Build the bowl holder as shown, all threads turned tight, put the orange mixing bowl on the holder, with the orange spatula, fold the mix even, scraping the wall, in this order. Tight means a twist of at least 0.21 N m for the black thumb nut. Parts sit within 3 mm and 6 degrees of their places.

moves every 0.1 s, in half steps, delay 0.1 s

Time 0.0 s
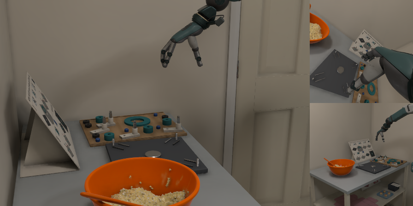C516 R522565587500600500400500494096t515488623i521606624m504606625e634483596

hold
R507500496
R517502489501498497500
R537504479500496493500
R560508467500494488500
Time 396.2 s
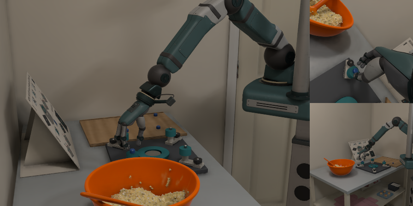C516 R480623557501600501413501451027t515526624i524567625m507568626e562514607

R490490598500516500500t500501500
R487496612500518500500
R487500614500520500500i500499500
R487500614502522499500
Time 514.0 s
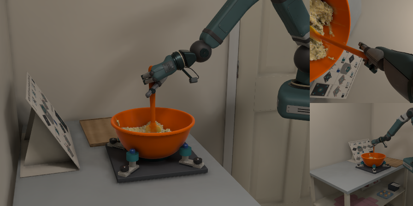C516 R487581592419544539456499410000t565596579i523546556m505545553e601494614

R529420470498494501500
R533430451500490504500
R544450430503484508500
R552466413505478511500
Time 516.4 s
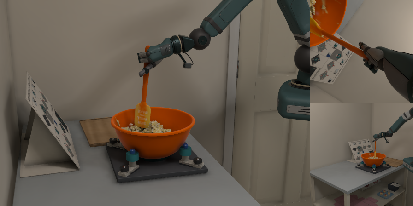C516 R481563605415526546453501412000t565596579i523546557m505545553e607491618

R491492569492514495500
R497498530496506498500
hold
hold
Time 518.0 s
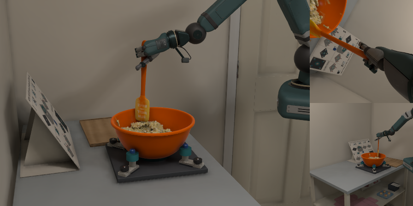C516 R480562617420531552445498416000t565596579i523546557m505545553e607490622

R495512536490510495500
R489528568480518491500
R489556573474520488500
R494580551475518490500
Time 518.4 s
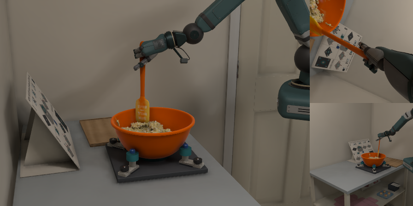C516 R479566626426539555438493422000t565596579i523546557m505545553e606491623

R501582506485506495500
R509568466498494501500
R517546428510484505500
R521528405516478507500
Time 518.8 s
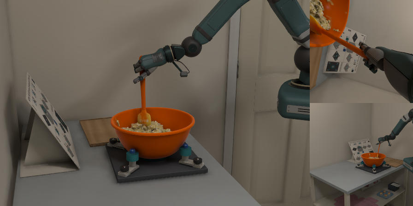C516 R480581624428547552436487424000t565596579i523546557m505545553e598495623

R523520394516476507500
R521514395511476507500
R519508403505480504500
R519496413497484502500
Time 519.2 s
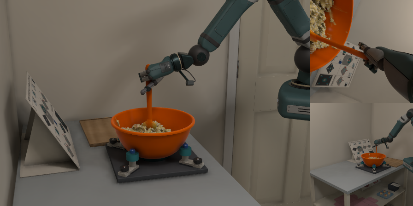C516 R484583603419540543450491414000t565595579i522545556m505545553e598496617

R518470430493490500500
R514444447490492499500
R510424459493494500500t496502500
R503420460497494499500t495502499
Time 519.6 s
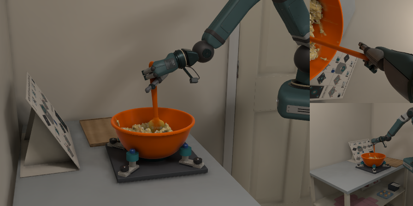C516 R486576590416541536456489411000t565596580i522544556m505545554e602494614

R489436436504488502500t498501500
R477460411508484505500t502499500
R472478395512480504500t504498501
R471484393514480503500
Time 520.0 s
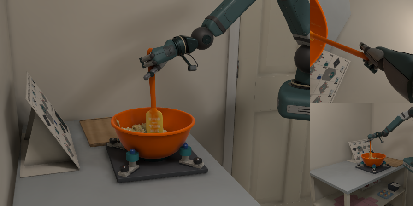C516 R483564576412537530465493407000t563597579i522545556m505545554e607492612

R477498399518480503500
R482518407523480500500
R487550423528480496500
R493572448527484495500
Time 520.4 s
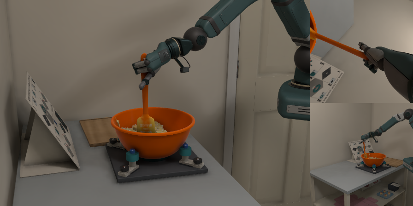C516 R478566556408533523478507403000t565596579i523545556m505545554e600497605

R504572500515494498500
R514558548500506500500
R520538584490514504500
R520524600487518506500
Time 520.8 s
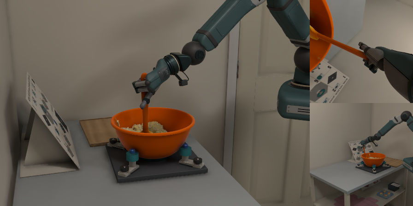C516 R479579559409532524480515403000t565596579i523546556m505545553e595501602

R521516609489518505500
R521514612492518503500
R517508607498516501500
R514500598506514501500
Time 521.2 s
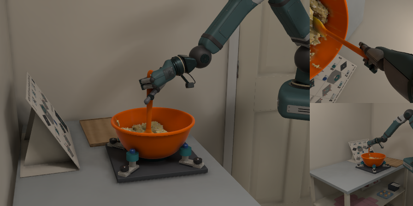C516 R484582580411532533467506406000t564597578i523546557m505544553e597498609

R510474581512510500500
R508448566513506499500
R505426546
R502420529507502500500
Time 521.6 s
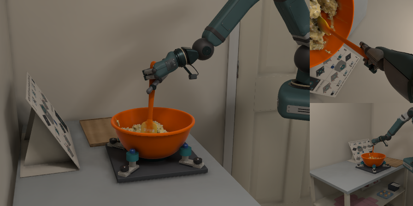C516 R486575594414531540461509408000t563598577i523546557m505543553e603493615

R499444517
R499476510506500499500
hold
hold
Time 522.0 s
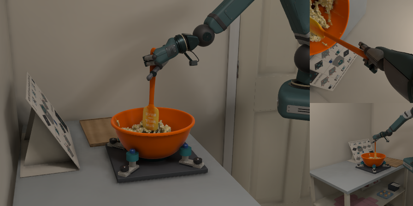C516 R486565596414530541460512409000t565596579i523546557m505545553e610489617

hold
hold
hold
hold
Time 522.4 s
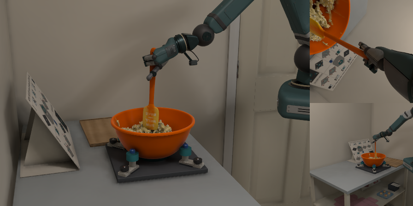C516 R486565597414530542460512409000t565596579i523546557m505545553e610489617

hold
hold
hold
hold
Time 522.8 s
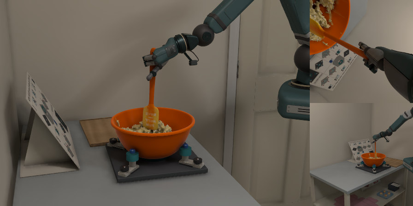C516 R486565597414530542460512409000t565596579i523546557m505545553e610489617

hold
hold
hold
hold
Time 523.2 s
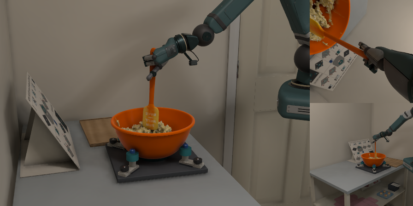C516 R486565597414530542460512409000t565596579i523546557m505545553e610489617

hold
hold
hold
hold
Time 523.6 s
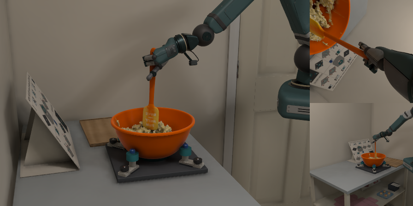C516 R486565597414530542460512409000t565596579i523546557m505545553e610489617

hold
hold
hold
hold
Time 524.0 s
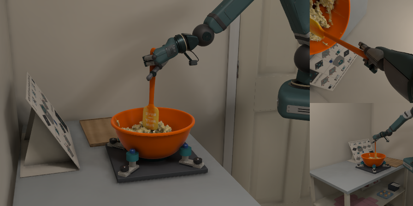C516 R486565597414530542460512409000t565596579i523546557m505545553e610489617

hold
hold
hold
hold
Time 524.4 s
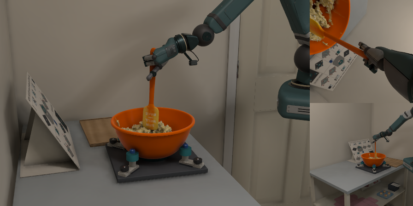C516 R486565597414530542460512409000t565596579i523546557m505545553e610489617

hold
hold
hold
hold
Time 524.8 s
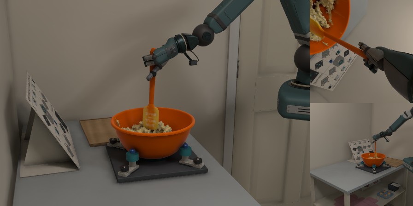C516 R486565597414530542460512409000t565596579i523546557m505545553e610489617

hold
hold
hold
hold
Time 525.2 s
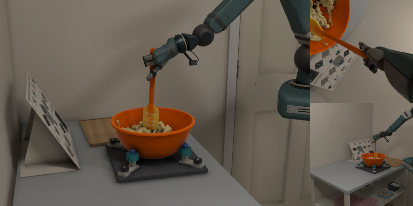C516 R486565597414530542460512409000t565596579i523546557m505545553e610489617

hold
hold
hold
hold
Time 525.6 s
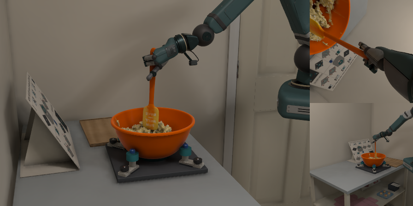C516 R486565597414530542460512409000t565596579i523546557m505545553e610489617

hold
hold
hold
hold
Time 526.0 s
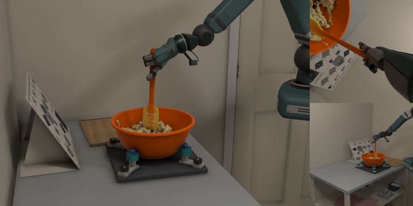C516 R486565597414530542460512409000t565596579i523546557m505545553e610489617

hold
hold
hold
hold
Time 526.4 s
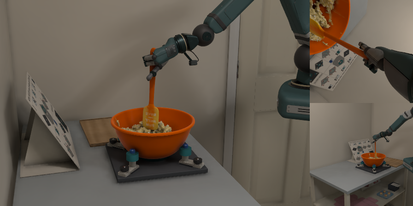C516 R486565597414530542460512409000t565596579i523546557m505545553e610489617

hold
hold
hold
hold
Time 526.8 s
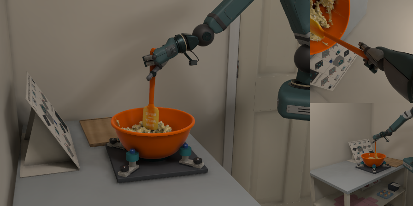C516 R486565597414530542460512409000t565596579i523546557m505545553e610489617

hold
hold
hold
hold
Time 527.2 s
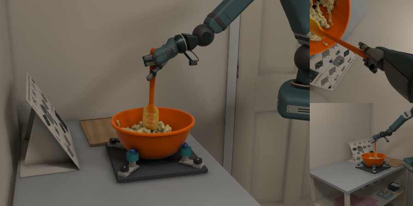C516 R486565597414530542460512409000t565596579i523546557m505545553e610489617

hold
hold
hold
hold
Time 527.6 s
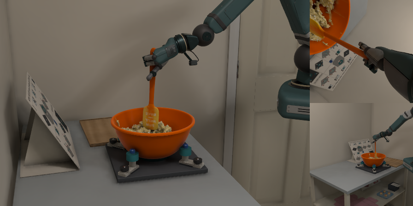C516 R486565597414530542460512409000t565596579i523546557m505545553e610489617

hold
hold
hold
hold
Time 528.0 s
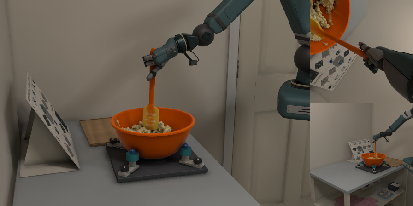C516 R486565597414530542460512409000t565596579i523546557m505545553e610489617

hold
hold
hold
hold
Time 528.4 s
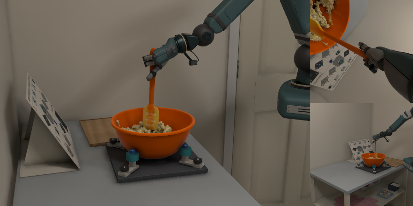C516 R486565597414530542460512409000t565596579i523546557m505545553e610489617

hold
hold
hold
hold
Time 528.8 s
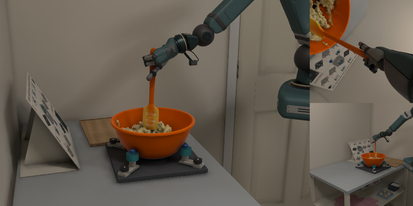C516 R486565597414530542460512409000t565596579i523546557m505545553e610489617

hold
hold
hold
hold
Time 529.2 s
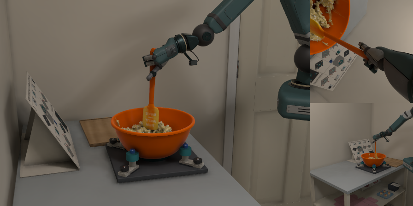C516 R486565597414530542460512409000t565596579i523546557m505545553e610489617

hold
hold
hold
R485490476494498499500
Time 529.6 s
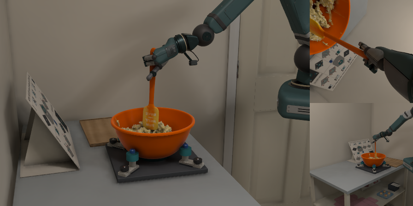C516 R486565597414530542460512409000t565596579i523546557m505545553e610489617

R466480450490498495500
R446478440489496493500
R432486444492498491500
R415494451495498489500
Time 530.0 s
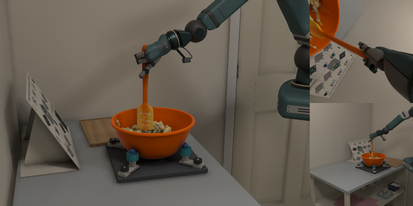C516 R478562587415535538462508408000t565596579i523546557m505545553e606491615

R404502459499500487500
R394508463500500486500
R395512471502502485500
R418514504500506488500
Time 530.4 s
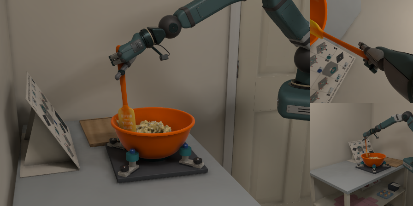C516 R457563579419544538463511408000t565596579i523546557m505545553e591502610

R446514541496512493500
R473510578491516496500
R492510600488520500500
R508510611488522503500
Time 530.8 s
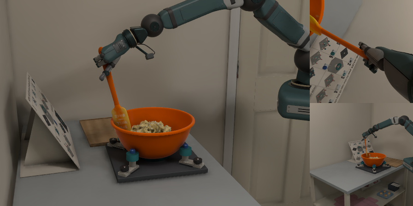C516 R448566590426551543455510411000t565596579i523546557m505545553e581511611

R522512611489522505500
R537510609490520506500
R550510603491520508500
R562506598491518508500
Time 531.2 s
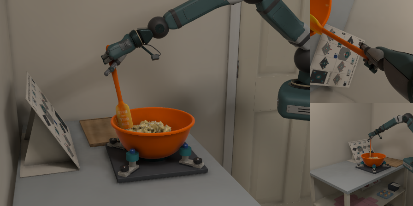C516 R454569611431554549442501419000t565596579i523546557m505545553e585506618

R570502593492518510500
R579500585493516511500
R589500574494514513500
R601498555498510515500
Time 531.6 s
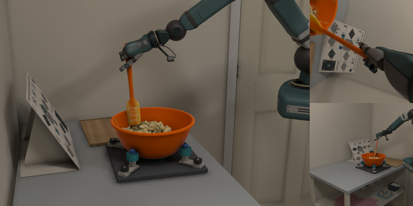C516 R469569628434552554433490426000t565596579i523546557m505545553e596497624

R608494536502506515500
R613492522505502516500
R611492508510500515500
R606494485511494514500
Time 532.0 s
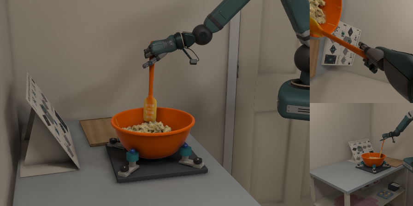C516 R494567634429542556432482428000t565596579i523546557m505545553e615487626

R599494459513488513500
R585494435514482510500
R566492416515478509500
R548494404514474508500
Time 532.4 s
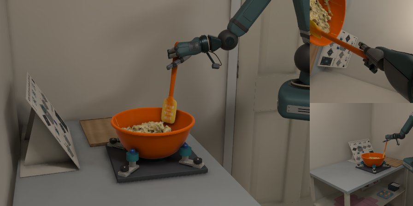C516 R511566624421532552441483421000t565596579i523546557m505545553e626484624

R536496395513472506500
R524496388515472505500
R515496384515470505500
R507496383514472503500
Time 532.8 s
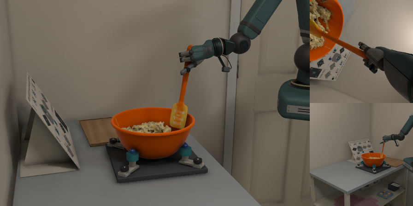C516 R517564603411524540457490410000t565596579i523546557m505545553e631483622

R500498382514472500500
R491498380516472499500
R484500380516474499500
R476500383515476498500
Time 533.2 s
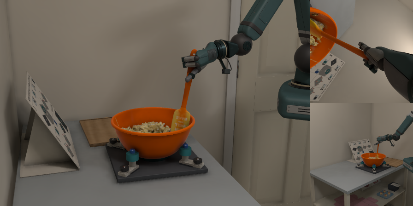C516 R516564580405519525474500403000t565596579i523546557m505545553e628484618

R468502385516478495500
R456502388517482494500
R446504395516484492500
R429504412513490490500
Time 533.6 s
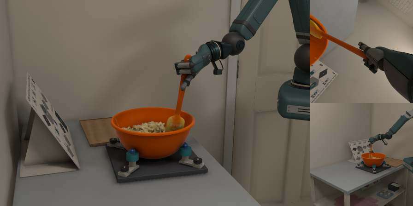C516 R508564558403520515487512401000t566596579i523546557m505545553e620487612

R412504435509496487500
R398506458506502487500
R393506475503506486500
R391506495502510485500
